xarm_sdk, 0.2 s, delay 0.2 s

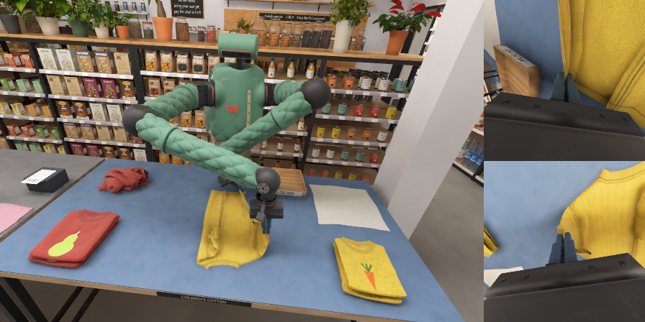R 858 -6 104, 3 9 -100, -22 -97 -9, 3. L 530 -42 37, 14 59 -79, -18 -77 -61, 4. Base. Camera 1421 -214 711, -86 16 -49, 16 99 5
right.set_servo_cartesian([858.2, -5.7, 104.2, -174.6, -0.3, -12.8])
right.set_gripper_position(23)
left.set_servo_cartesian([530.0, -41.7, 37.3, -142.6, 0.0, -12.8])
left.set_gripper_position(29)
base.move(0.0, 0.0, 0.0)

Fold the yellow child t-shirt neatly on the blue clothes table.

right.set_servo_cartesian([839.6, -97.7, 105.5, -161.5, 0.0, -12.8])
right.set_gripper_position(0)
left.set_servo_cartesian([529.3, -43.0, 37.4, -140.8, -0.2, -12.8])
left.set_gripper_position(39)
